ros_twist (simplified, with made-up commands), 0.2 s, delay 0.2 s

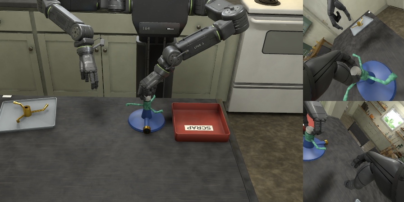R 483 -280 939, 0 0 -100, 95 31 0, 46, tips 13 10 104, 20 68 105, 5 69 105, -8 34 55, -17 33 50. L 485 -58 879, 0 2 -100, -35 94 2, 20, tips 12 -23 104, 19 -56 105, 6 -56 105, -8 -33 51, -18 -33 46. Base. Camera 1593 -93 1608, -83 4 -56, 2 100 4

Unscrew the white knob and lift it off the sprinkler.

right_twist: {linear: {x: 0.001, y: 0.002, z: 0.000}, angular: {x: 0.00, y: 0.00, z: 0.00}}
right_gripper: {position: 0.046}
right_thumb: {thumb_x: 0.000, thumb_y: 0.000, thumb_z: 0.000}
right_index: {index_x: 0.000, index_y: 0.000, index_z: 0.000}
right_middle: {middle_x: 0.000, middle_y: 0.000, middle_z: 0.000}
right_ring: {ring_x: 0.000, ring_y: 0.000, ring_z: 0.000}
right_little: {little_x: 0.000, little_y: 0.000, little_z: 0.000}
left_twist: {linear: {x: 0.003, y: 0.002, z: 0.002}, angular: {x: 0.00, y: -0.03, z: 2.08}}
left_gripper: {position: 0.005}
left_thumb: {thumb_x: 0.000, thumb_y: 0.000, thumb_z: 0.000}
left_index: {index_x: 0.000, index_y: 0.000, index_z: 0.000}
left_middle: {middle_x: 0.000, middle_y: 0.000, middle_z: 0.000}
left_ring: {ring_x: 0.000, ring_y: 0.000, ring_z: 0.000}
left_little: {little_x: -0.001, little_y: 0.000, little_z: -0.006}
cmd_vel: {linear: {x: 0.000, y: 0.000}, angular: {z: 0.00}}
